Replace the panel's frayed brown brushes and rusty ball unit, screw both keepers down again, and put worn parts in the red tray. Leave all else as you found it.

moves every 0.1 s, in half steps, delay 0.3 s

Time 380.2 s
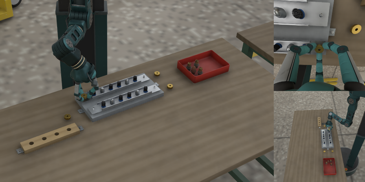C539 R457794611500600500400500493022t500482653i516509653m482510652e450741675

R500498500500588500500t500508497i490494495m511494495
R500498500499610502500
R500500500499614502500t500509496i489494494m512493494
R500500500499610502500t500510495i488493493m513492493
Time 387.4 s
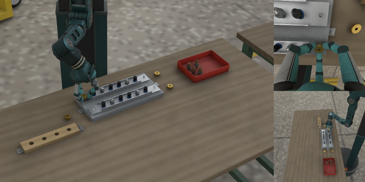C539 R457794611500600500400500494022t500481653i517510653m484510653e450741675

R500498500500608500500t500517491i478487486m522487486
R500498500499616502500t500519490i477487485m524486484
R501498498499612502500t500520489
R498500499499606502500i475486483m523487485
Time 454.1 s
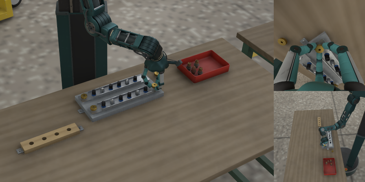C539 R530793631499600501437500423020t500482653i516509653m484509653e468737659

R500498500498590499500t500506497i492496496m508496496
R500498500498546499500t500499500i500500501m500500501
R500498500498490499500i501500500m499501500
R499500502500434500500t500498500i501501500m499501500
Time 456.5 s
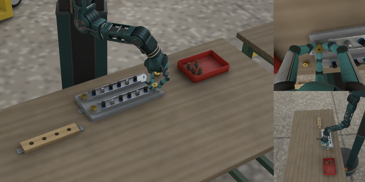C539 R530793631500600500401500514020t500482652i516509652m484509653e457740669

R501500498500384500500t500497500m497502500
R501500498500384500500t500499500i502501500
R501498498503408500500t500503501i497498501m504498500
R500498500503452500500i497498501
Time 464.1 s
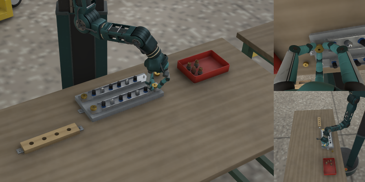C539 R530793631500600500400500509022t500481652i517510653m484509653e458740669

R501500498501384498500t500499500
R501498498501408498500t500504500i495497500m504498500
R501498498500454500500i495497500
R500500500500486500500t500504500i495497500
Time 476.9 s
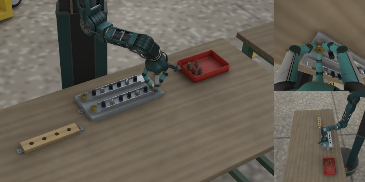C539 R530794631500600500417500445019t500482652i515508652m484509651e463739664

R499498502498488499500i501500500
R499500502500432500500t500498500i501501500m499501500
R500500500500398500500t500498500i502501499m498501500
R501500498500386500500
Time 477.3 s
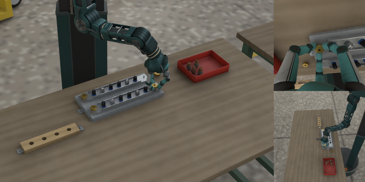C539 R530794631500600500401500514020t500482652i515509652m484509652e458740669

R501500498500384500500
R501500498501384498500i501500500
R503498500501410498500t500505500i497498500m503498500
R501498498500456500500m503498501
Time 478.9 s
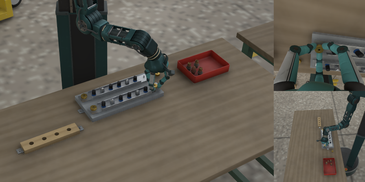C539 R530794631499600501400500494019t500483652i515509651m484509651e459740668

R500502500500398500500t500498499i501501499m498501499
R501500498500386500500t500498500
R501500498500384500500t500499500i501501500
R501498498500384500500t500498500
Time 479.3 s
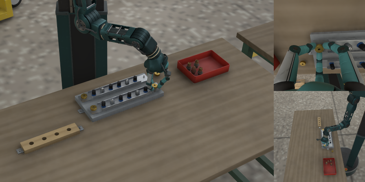C539 R530794631500600500400500493023t500480652i517510652m483510652e459740668

R500498500501410498500t500504500i498499501m502499501
R500498500501452498500
Rm503499501
Rt500499500i496498500m504498500
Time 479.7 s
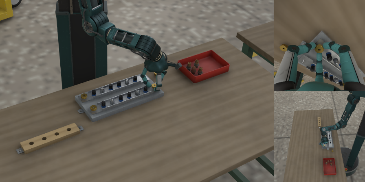C539 R530794631500600500430500429026t500478652i518510651m481511651e468737659

Ri499500500m502499500
Rt500505498i494496497m506497497
Rt500511495i488493493m512493493
R500502500499526502500t500514494i483490490m516491490
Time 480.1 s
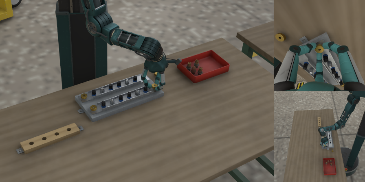C539 R530793631501600500456501410022t500481653i517510653m483510653e471736657

R500500500499570502500i484491491
R500500500500602500500m515491492
R498500499500614500500
R498500499500616500500
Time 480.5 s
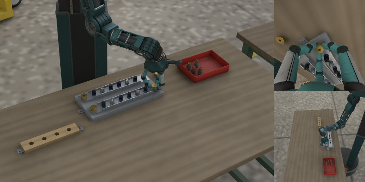C539 R530794631500600500444500417019t500482652i515509652m485509652e470737658

R500500500500616500500
R500500500498590499500t500506497i492496496m508496496
R500500500498546499500t500499500i499500500m501500500
R499500502500490500500i501500500m499500500
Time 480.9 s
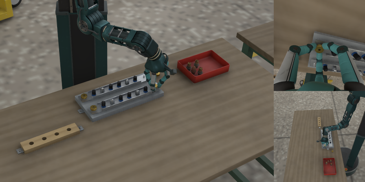C539 R530794631499600501401499484019t500482652i515509652m485509652e461740666

R499500502500434500500t500498500i501501500m499501500
R500500500500398500500t500498500i502501500m498501500
R501500498500384500500t500498500m498501500
R501500498500384500500i502501500
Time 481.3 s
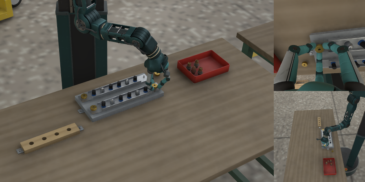C539 R530794631500600500400500503022t500480652i517510652m484510652e458740669

R501500498501384498500
R501498498501410498500t500504500i496498500m504498500
R500498500500454500500i496498500
R500500500t500504500i496498500
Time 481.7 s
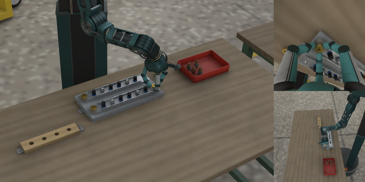C539 R530794631500600500430500429026t500478652i519511652m482511652e465738662

Rt500499500i499500499m501499499
R500500500502526501500t500504498i493496496m507496496
R500502500502570501500t500509496i487493493m513492493
R500500500500602500500t500513494i483490491m517490491
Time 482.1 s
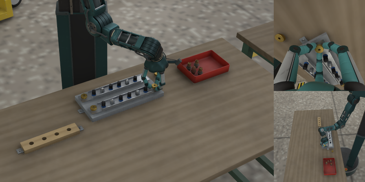C539 R530793631500600500455500411022t500481652i517510653m483510653e471736657

R499500502498614499500
R499500502498614499500i485492492
R500498503500616500500
R502498501500590500500t500506497i492496496m508495496
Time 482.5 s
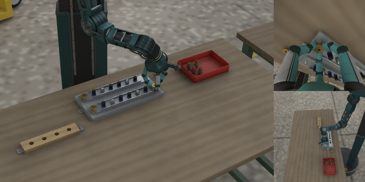C539 R530794631499600500422500438019t500482652i515509651m484509652e465738661

R502500501498544499500t500501500i499500500m499500500
R502500501498486499500t500499500i501500500
R500500500500432500500t500498500i501501500m499501500
R500500500502398501500t500498499i501501499m499501499
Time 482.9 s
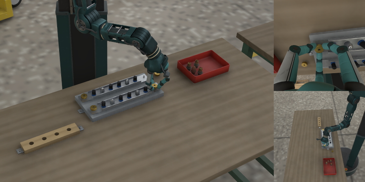C539 R530794631500600501401500513019t500482652i515509652m484509652e458740669

R501500498500384500500t500498500i501501500m497501500
R501500498500382500500t500498500i501501500
R501500498500384500500t500499500i502501500m498501500
R500498500501410498500t500504501i497498501m503498501
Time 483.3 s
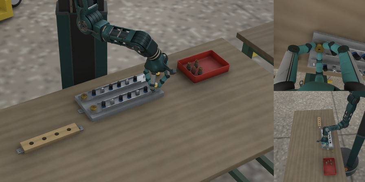C539 R530794631500600500407500463024t500479652i517510652m483510652e461740666

R500498500503454500500t500504501
R500500500502486501500t500504500i496498500
Rt500501499i498499499m502499499
R500502500500526500500t500506497i493496496m508495496
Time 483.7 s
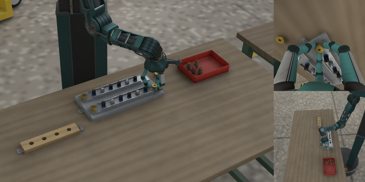C539 R530794631501600500454500411024t500480652i517510653m482510653e470737658

R498502499499572502500t500510495i487492492m513492492
R498500499499604502500t500509496i489493494m512493493
R499500502500614500500t500510496i489493494
R499498502498616499500t500511495i487493493m513492493
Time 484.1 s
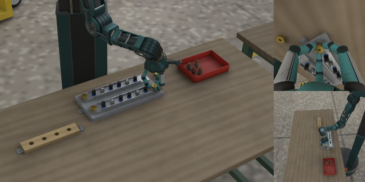C539 R530794631500600501451500413021t500481652i516509653m483510653e470736657

R497498500498616499500t500512495i486492492m515491492
R500498500498592499500t500506497i493496496m508496496
R500498500498548499500t500500499i500500501m500500501
R499498502498490499500t500499500i501500500m499501500
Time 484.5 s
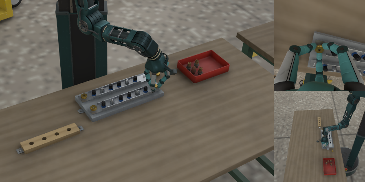C539 R530794631499600500401499483019t500482652i515509652m484509652e461740666

R499500502500434500500t500498500i501501500m499501500
R500502500500398500500t500498500i501501499m498501499
R501500498500384500500t500498500i502501500m497502500
R501498498500384500500t500498500i502501500
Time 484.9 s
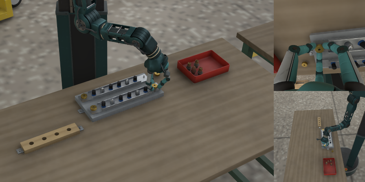C539 R530794631500600500400500503022t500480652i517510653m483510653e458740669

R501498498500384500500
R501500498501410498500t500504500i496498500m504498500
R500500500503456500500
R498500499502488501500
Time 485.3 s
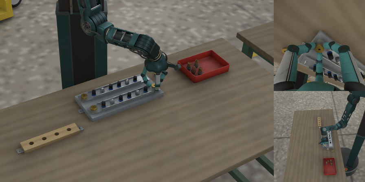C539 R530794631500600500423499437027t500478652i518511652m481511652e465738662

Rt500504501i501500500m499500500
R500500500499524502500t500502499i495497498m505497498
R500502500499570502500t500507496i489494494m511494494
R500502500500602500500t500512494i483490491m517490491
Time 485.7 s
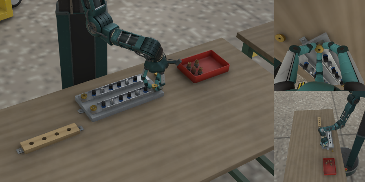C539 R530794631500600501454501411022t500481652i517510653m483510653e471736657

R499500502500614500500t500511495i485492492m515491492
R499498502498616499500t500512495i485491492m515491492
R499500502498616499500t500512494
R502498501498590499500t500506497i492496496m508496496
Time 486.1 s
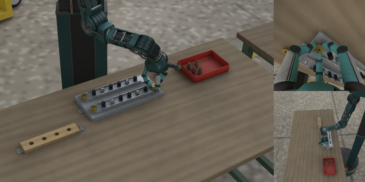C539 R530794631499600500416500445019t500482652i515509652m484509652e466738661

R502498501498544499500t500499500i500500501m500500501
R500500500500486500500i501500500m499500500
R500500500500432500500t500498500i501501500m499501500
R500500500500398500500t500498500i501501499m498501499
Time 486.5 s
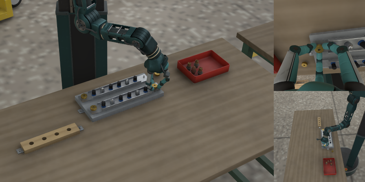C539 R530794631500600500400500509019t500482652i515509652m484509652e458740669

R502500501500384500500t500498499i502501499
R501500498500384500500t500498500m498501500
R501500498500384500500
R501500498501408498500t500503501i497498501m503498501
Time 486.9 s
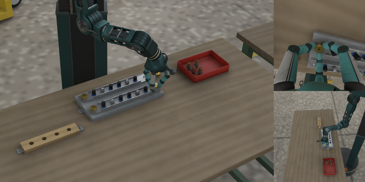C539 R530794631500600500407500463024t500479652i517510652m483510652e460740666

R500500500503452500500i497498501
Rt500505500m504498500
Rm501499500
Rt500505498i493496497m507496497
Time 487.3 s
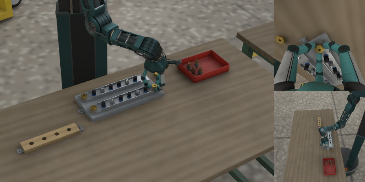C539 R530794631501600500454500411024t500479653i517510652m483510652e470737658

Rt500509495i487492493m513493493
Rt500513493i483490490m517490490
Rt500512494
hold
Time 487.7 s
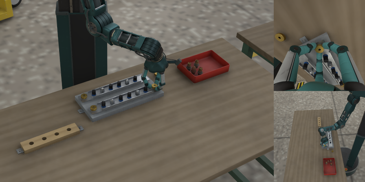C539 R530794631500600501456501410020t500482653i516509653m484509653e471736657

R500498500500508500500
R501498498499546502500
R498500499499588502500
R498498499498610499500
R498498499498616499500
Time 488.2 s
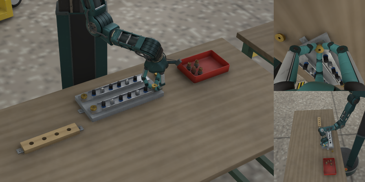C539 R530794631500600501454501411019t500483652i515509652m485509652e471736657

R498500499500616500500
R498498499498608499500t500509496i488493494m512493494
R500498500498570499500t500503499i496498498m504498498
R500498500498520499500t500499500i501500500m499500500
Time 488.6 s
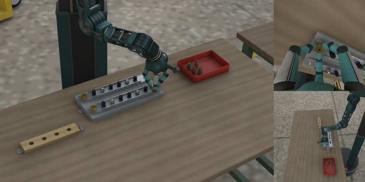C539 R530794631499600500407499463019t500482652i515509652m485509652e462739665

R497500500500460500500
R497500500500412500500t500498500i501501500m499501500
R500500500500388500500t500498500i502501500m498501500
R501500498500384500500t500497500i503502500m497502500
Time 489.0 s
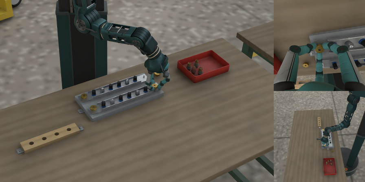C539 R530794631500600500401500512021t500481652i516509652m484509652e458740669

R501500498500384500500t500498499
R503500500501392498500t500503500i498499500m503498500
R503500500501432498500i496498500
hold
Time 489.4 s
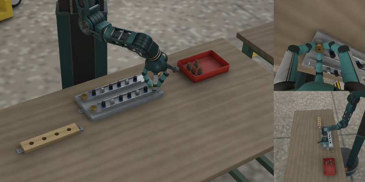C539 R530794631500600500417500444026t500478652i518511652m482510652e464739663

R498500499t500504500i496497500m499501500
Rt500502499i496498498m504498498
Rt500506497i491495495m510494495
Rt500508495i488493493m513492493
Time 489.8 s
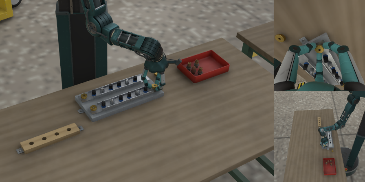C539 R530794631501600500455500411023t500481652i517510653m483510653e471736657

R500500500500508500500t500510496i487492493m514492493
R500500500500546500500t500513494i483490490m518490490
R499500502499588502500
R499498502500610500500i483490490m518489490
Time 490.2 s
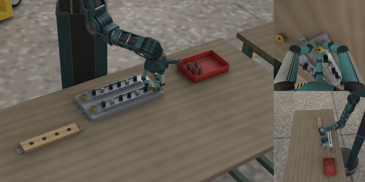C539 R530794631500600500455500411020t500482652i516509652m484509652e471736657

R499500502500614500500t500514493i481489489m519489489
R499500502500616500500t500516492i479488487m521488487
R499498502498608499500t500513493i483490490m517490490
R502498501498568499500t500505498i494497497m506496497
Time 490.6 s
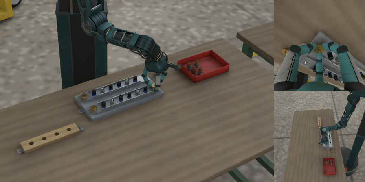C539 R530794631499600500416500446018t500483652i515509652m485509652e464739663

R502498501498526499500t500499500i501500500m499500500
Rt500499500i501501500m499501500
R500500500500494500500t500498500i501501500m499501500
R500500500500454500500t500498500i502501500m498501500
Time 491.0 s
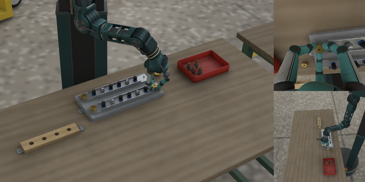C539 R530794631500600500400500510018t500482652i515509652m485509652e457740669

R500500500500412500500t500497500m498501500
R501500498500390500500i502501500
R501500498500384500500t500499500
R501500498500384500500m499501500
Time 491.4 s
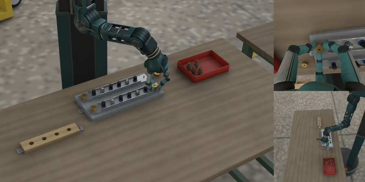C539 R530794631500600500400500502024t500480652i518510652m483510652e458740669

R501500498501392498500t500502500i498499500m502499500
R500500500503430500500t500504500i496498500m504498500
R498500499502472501500t500504500
Rt500504500i496498500m504498500
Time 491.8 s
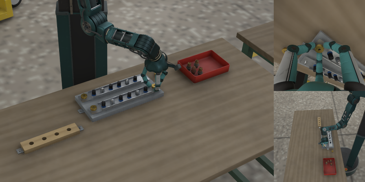C539 R530794631500600499430500429028t500478652i519511652m481511652e466738661

Rt500501500i499499500m501499500
Rt500508496i489494494m511494494
R500500500500508500500t500516491i480488487m520488487
R500500500500546500500t500515492i481489488m519489488
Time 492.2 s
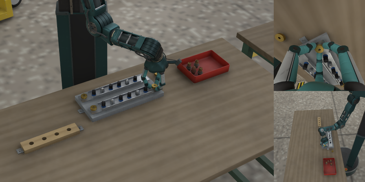C539 R530794631500600501456501410022t500481653i517510653m483510653e471736657

R500500500499588502500t500513494i482490490m518490490
R498498499499610502500t500514493i482489489m519489489
R498498499498616499500t500516492i479488487m521488487
R497500500498616499500t500518490i477487485m524486484
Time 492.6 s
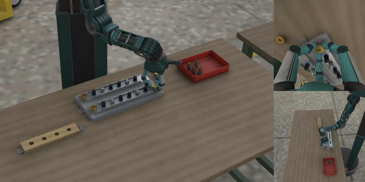C539 R530794631500600501444500417018t500483651i515509651m485509652e469737658

R499498502498610499500t500519490i477487484m525485483
R500498503500570497500i477487485
R500498503500528497500t500518490
hold
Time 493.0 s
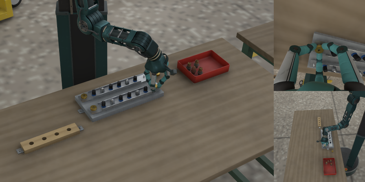C539 R530794630499600500404499473018t500483651i514508651m484509652e460740667

hold
Rt500514493i482490489m520489488
Rt500505498i494496497m507496497
R500498503500500500500t500499500i501500500m499500500
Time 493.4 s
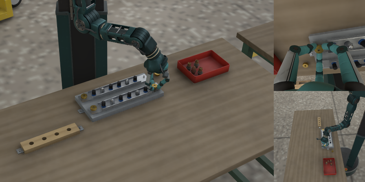C539 R530794630501600500401500514018t500483651i514508651m484509652e457740669

R500496503
R502484501499498502500
R502470504499494502500t500499499i500500499m499501499
R503462515500484500500t500496500i503502500m496502500
R501464527500474500500t500494500i505503500m495503500
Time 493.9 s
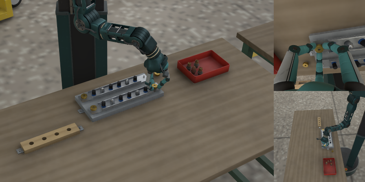C539 R530793631501600500401500513022t500481652i517510652m483510652e457740669

R503476538502466501500t500495501i505503501
R505488545502464501500
R506496546500462500500i502501501
R508498545500462500500
